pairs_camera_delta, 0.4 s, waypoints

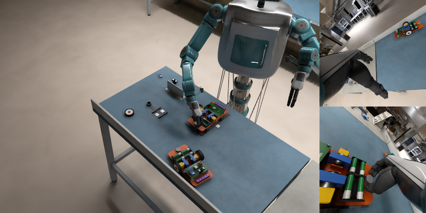R 214 93 1835, 2 76 65, 30 62 -73, 35, tips 15 21 124, 24 71 125, 7 71 125. L 663 -48 1579, 0 72 69, 39 -64 66, 96, tips 15 12 123, 21 -106 124, 4 -106 125. Base. Camera 1389, 0 -72 -69

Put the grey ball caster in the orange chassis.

R: position x=+0 y=-7 z=-7 grip=-5 thumb thumb_x=+0 thumb_y=+4 thumb_z=+0 index index_x=+0 index_y=-5 index_z=+0 middle middle_x=+0 middle_y=-5 middle_z=+0 | base forward=+0 left=+0 turn_left=+0.0
